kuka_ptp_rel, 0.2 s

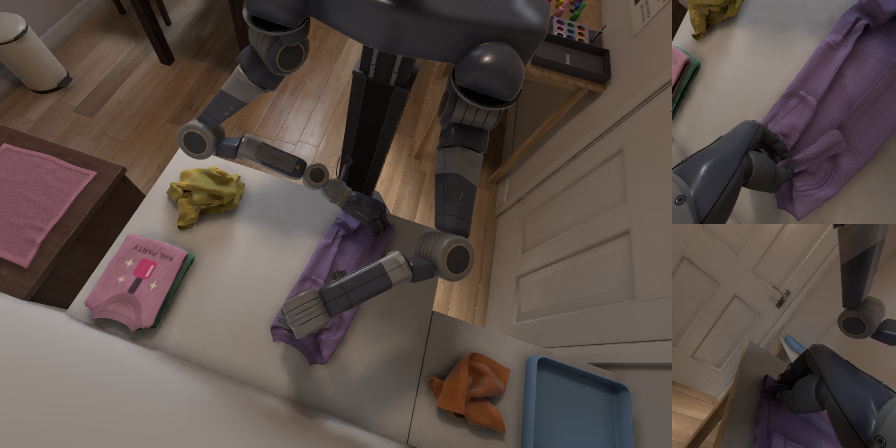R joints 37 47 -132 109 -36 -13 73, 218 144 809, 6 57 -82, 9 82 57, 0, tips 15 38 125, 21 51 126, 4 49 126, -13 47 122, -28 49 109. L joints 10 64 -67 57 63 -90 -69, 545 74 819, 17 47 -87, 30 81 50, 2, tips 16 -40 123, 21 -57 125, 4 -56 125, -12 -52 122, -28 -55 109. Torso joints 547. Base. Camera 628 104 1615, -41 -9 -91, -37 92 7

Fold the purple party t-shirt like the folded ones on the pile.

R: PTP_REL {A1 -0.53, A2 0.07, A3 0.27, A4 0.03, A5 0.26, A6 -0.33, A7 0.00}
L: PTP_REL {A1 0.03, A2 0.07, A3 0.04, A4 -0.18, A5 0.03, A6 0.01, A7 -0.20}
L: GRIP(0.0)
